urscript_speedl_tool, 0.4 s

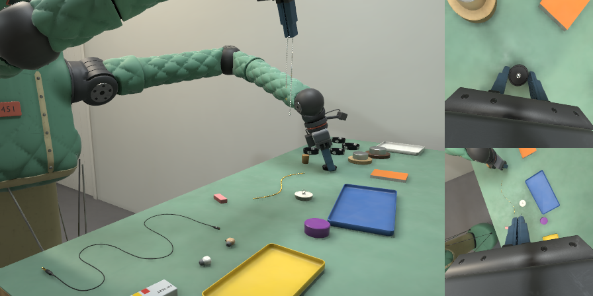R 147 -53 854, 25 93 27, 73 0 -68, 1. L 337 333 1150, 35 94 -4, -12 0 -99, 40. Camera 349, 0 23 97, 100 1 0

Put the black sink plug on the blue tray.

speedl(in_tool([0.000, 0.000, 0.000, 0.00, 0.00, 0.00]), a=5) # right
rq_move(255) # right
speedl(in_tool([0.008, 0.002, -0.020, -0.02, -0.04, -0.03]), a=5) # left
rq_move(166) # left
